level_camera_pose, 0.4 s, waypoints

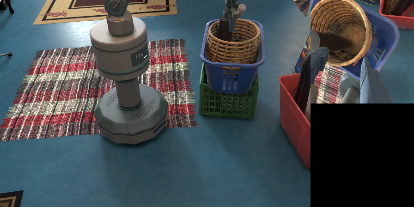R 374 952 1709, 9 98 20, 1 20 -98, 81. Camera 1694, -5 66 75, 100 8 0
R593738677509598520501520402081

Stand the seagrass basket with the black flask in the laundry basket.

hold
